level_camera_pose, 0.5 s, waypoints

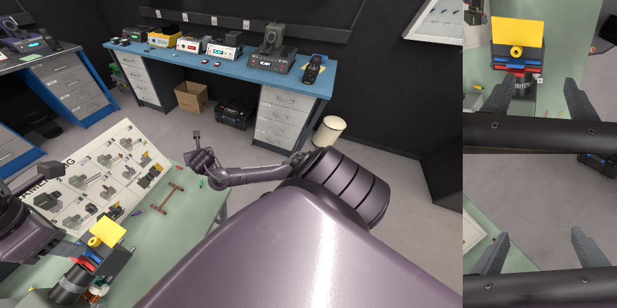R -153 536 438, -29 64 71, 93 3 36, 76. L -335 358 56, -2 100 -4, 89 1 -45, 60. Base. Camera 680, 0 78 63, 100 0 0
R462634359471564571593503536076 L416589264498600496589501455060 B500500500

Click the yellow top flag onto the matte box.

R462634360 L421582262498600496589500455060
